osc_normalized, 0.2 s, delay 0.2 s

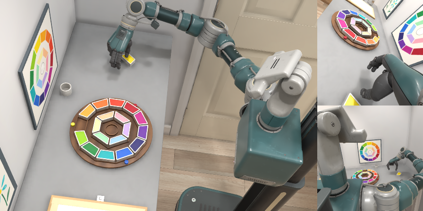R 578 -318 71, -1 1 -100, 31 95 1, 56, tips 15 11 124, 24 82 125, 7 82 125, -10 40 66, -21 39 59. Base. Camera 359 693 1181, 2 -60 -80, -98 -19 11

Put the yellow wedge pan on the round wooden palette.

[-0.012, -0.102, -0.037, 0.005, -0.012, -0.121, -0.16, 0.000, 0.000, 0.000, 0.000, 0.000, 0.000, 0.000, 0.000, 0.000, 0.000, 0.000, 0.000, 0.000, 0.000, 0.000, 0.000, 0.000, 0.000]
